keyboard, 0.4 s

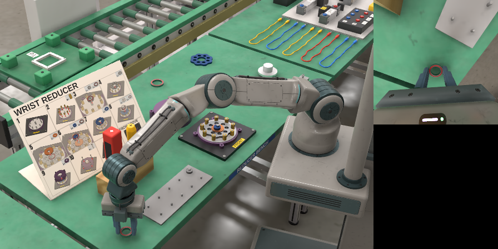R -177 1128 1035, 0 100 0, 99 0 -12, 35. Base. Camera 1152, 0 59 81, 100 0 0

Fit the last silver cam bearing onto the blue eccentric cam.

> d44 r24 w75 e1 x10
